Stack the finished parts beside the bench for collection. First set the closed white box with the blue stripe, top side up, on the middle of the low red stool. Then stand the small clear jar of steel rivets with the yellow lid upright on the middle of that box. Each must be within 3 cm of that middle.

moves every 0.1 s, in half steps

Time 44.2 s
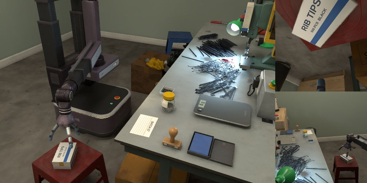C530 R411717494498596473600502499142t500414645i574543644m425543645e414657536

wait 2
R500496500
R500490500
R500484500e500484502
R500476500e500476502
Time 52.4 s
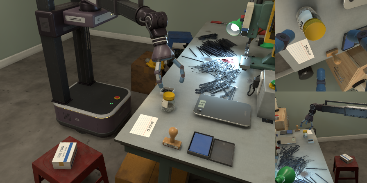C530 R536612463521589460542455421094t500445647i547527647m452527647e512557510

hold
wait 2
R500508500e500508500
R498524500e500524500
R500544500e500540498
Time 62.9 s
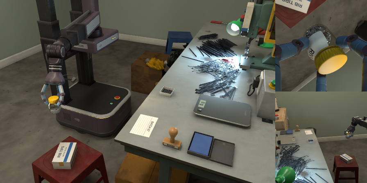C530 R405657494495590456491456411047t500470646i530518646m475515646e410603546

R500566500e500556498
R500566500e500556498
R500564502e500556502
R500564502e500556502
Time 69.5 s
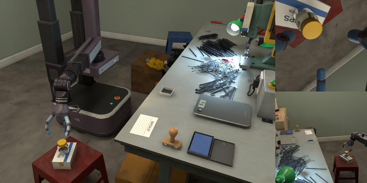C530 R405702494495588453491453412094t500445647i548528647m452528647e410649548

R500452500e499448492
R500470500e499466494
hold
hold
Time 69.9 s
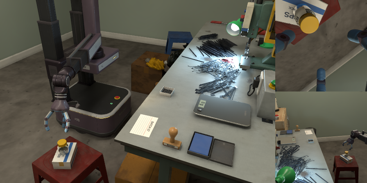C530 R405697495495589455491455411094t500445647i548528647m452528647e410642547

hold
hold
hold
hold
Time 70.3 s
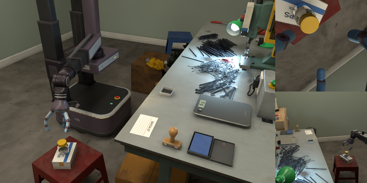C530 R405697495495589455491455411094t500445647i548528647m452528647e410642547

hold
hold
hold
hold
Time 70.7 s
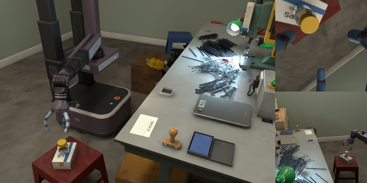C530 R405697495495589455491455411094t500445647i548528647m452528647e410642547

done
